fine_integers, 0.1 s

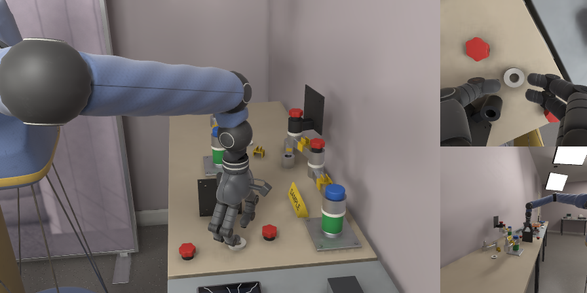R 640 -470 38, 1 0 -100, -69 -73 -1, 42, tips 0 -33 158, 15 31 160, -15 32 160. Base. Camera 447 -1354 712, 16 88 -44, 98 -19 -3
63996,-47037,3777,-29132,11623,-93,4183,0,-3288,15850,1517,3135,16033,-1517,3154,16003,0,0,0

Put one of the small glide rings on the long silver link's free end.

64021,-47022,3464,-29130,11620,-56,4183,0,-3246,15848,1517,3066,16024,-1517,3095,16002,-2,0,2
